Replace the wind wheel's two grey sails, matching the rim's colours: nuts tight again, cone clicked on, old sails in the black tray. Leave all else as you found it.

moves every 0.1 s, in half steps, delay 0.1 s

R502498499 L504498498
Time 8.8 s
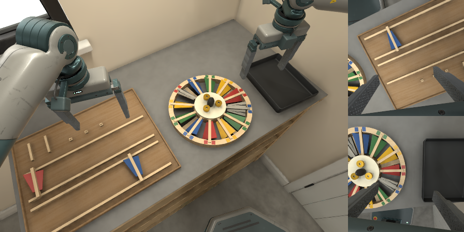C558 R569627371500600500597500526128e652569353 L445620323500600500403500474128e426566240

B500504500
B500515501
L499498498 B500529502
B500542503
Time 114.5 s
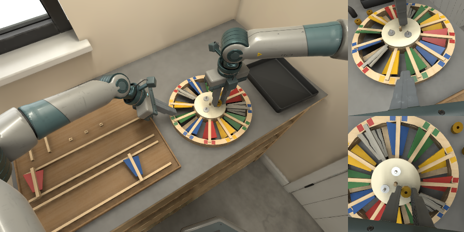C558 R537657361500600500590500543023e619577342 L494661353560579514523500403000e408580277

R500500500500442500500
hold
hold
hold
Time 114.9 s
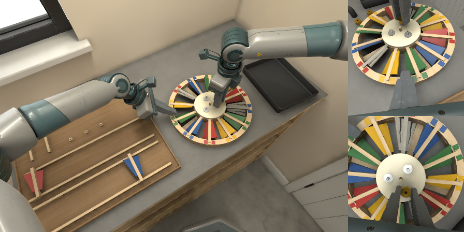C558 R537657361500600500562500579023e619577342 L494661353560579514523500403000e408580277

R500500500500500500510
R500500500500500500509
hold
hold
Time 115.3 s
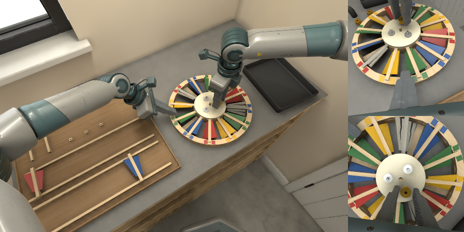C558 R536657361500600500561500579032e619577342 L494661353560579514523500403000e408580277

hold
R501494497
R501488497
R501488497500532500500
R499492498500578500500
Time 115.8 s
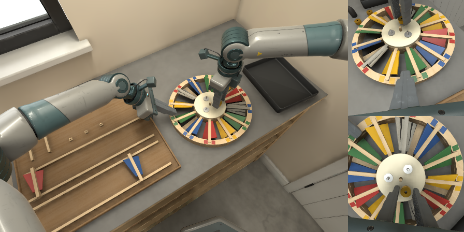C558 R537656361500600500562500578032e619577342 L494661353560579514523500403000e408580277

R500496500500616500500
R500498500500632500500e496492500
R502498499500636500500
R501498497500636500500
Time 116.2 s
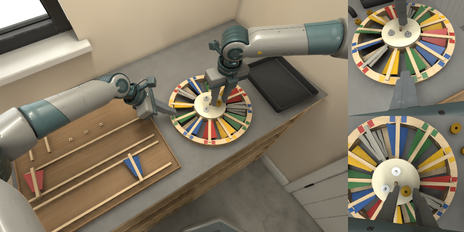C558 R536656361500600500597500523032e618576342 L494661353560579514523500403000e408580277

R501498497500636500500e496490500
R501500497500636500500
R500500500500636500500
R500500500501636502500
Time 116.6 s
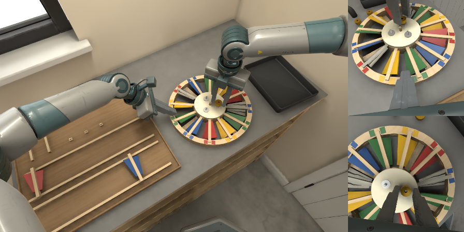C558 R537656361500600500576500435032e618573341 L494661353560579514523500403000e408580277

R500498500501636502500e497490499
R502498499500636500500
R501498497500636500500
R499498498500636500500e491488499
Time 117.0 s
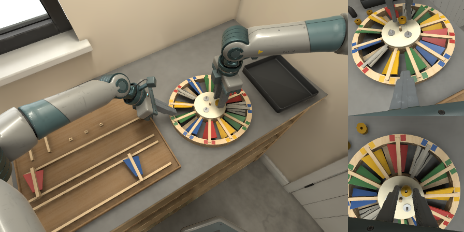C558 R537656361500600500513500401032e618572341 L494661353560579514523500403000e408580277

R501500497500636500500
R502498499500636500500
R502498499500636500500e493486499
R500498500500636500500
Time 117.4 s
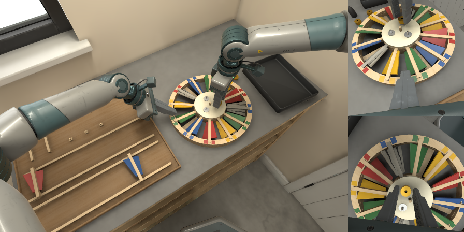C558 R537656361500600500428500430032e617569341 L494661353560579514523500403000e408580277

R500498500500636500500
R500498500500636500500
R501498497500636500500e495486498
R501500497500636500500
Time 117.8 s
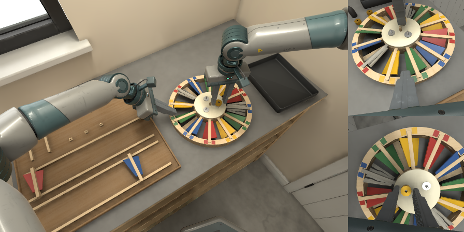C558 R537656361500600500400500496032e616567340 L494661353560579514523500403000e408580277

R501500497500640500500
R500500500500642500500e486478497
R500498500500642500500
R502502499500608500500
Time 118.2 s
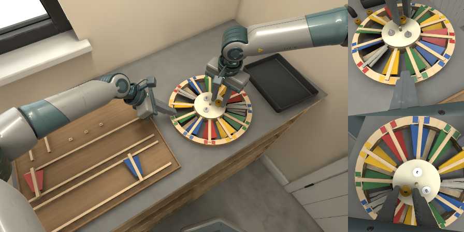C558 R536656361500600500431500573032e616564340 L494661353560579514523500403000e408580277

R501508497500560500500
R501510497
R502506499500504500468
R500502500
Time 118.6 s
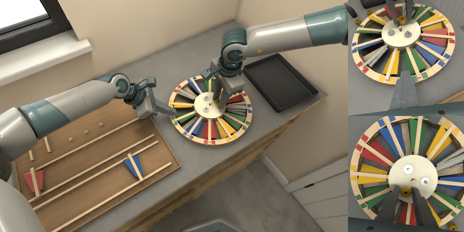C558 R536657361500600500462500593032e615561340 L494661353560579514523500403000e408580277

hold
hold
R500498500500498500500
R500498500500466500500
R500498500500418500500
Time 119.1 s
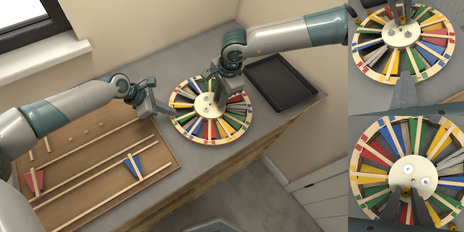C558 R537657361500600500462500593025e614562340 L494661353560579514523500403000e408580277

R500498500500380500500
R500498500500362500500
R500498500500358500500e502520504
R500498500500360500500
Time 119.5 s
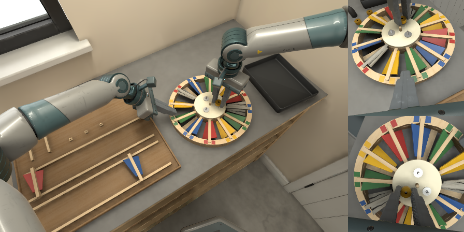C558 R537657361500600500417500555025e616565340 L494661353560579514523500403000e408580277

R500498500502362499500
R500498500500362500500
R500498500501362502500e503516503
R500498500501364502500
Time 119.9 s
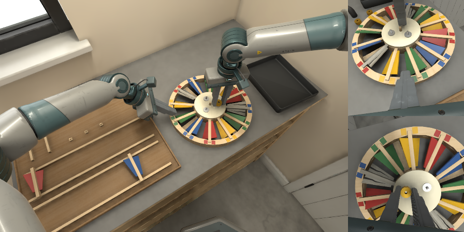C558 R537657361500600500407500464025e617569341 L494661353560579514523500403000e408580277

R500498500501364502500
R500498500501364502500
R500498500501364502500
R500498500500364500500e501514502
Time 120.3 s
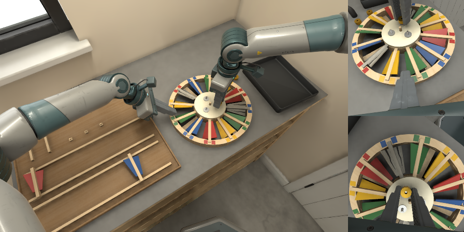C558 R537657361500600500454500411025e617570341 L494661353560579514523500403000e408580277

R500498500500364500500
R500498500500364500500
R500498500500364500500e501514502
R500498500500364500500
